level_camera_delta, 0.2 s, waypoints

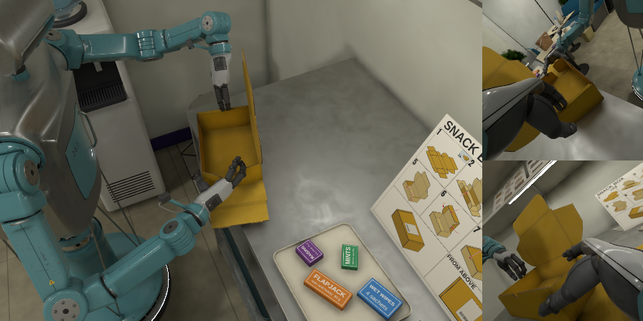R -134 871 788, -4 16 99, 97 -25 8, 96, tips 15 -12 123, 21 105 125, 4 106 125. L -125 851 1035, 3 100 -3, -12 4 99, 40, tips 15 -20 124, 21 -74 125, 4 -74 124. Base. Camera 1788, -6 73 68, 100 8 0

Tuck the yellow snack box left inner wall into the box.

R502504501500500502499t500500500i500502499m498497501 L500521501504500503509t500500500i500501500m499482505 B500500500
